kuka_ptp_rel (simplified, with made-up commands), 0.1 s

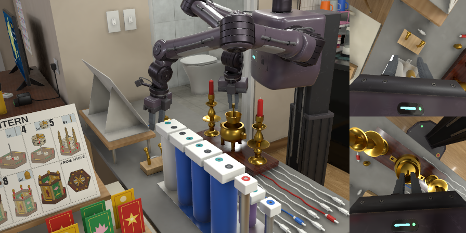R joints 116 -1 -102 123 -70 24 153, 243 15 220, -9 -16 -98, -86 50 0, 13. L joints 110 23 -118 87 -61 16 -70, 567 87 211, 12 -12 -98, -71 -71 0, 44. Torso joints 740. Base. Camera 665 1242 733, -13 -91 -39, -98 17 -5

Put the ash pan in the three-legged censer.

R: PTP_REL {A1 -0.36, A2 -0.09, A3 -0.51, A4 -0.11, A5 0.19, A6 -0.54, A7 -0.14}
R: GRIP(0.3)
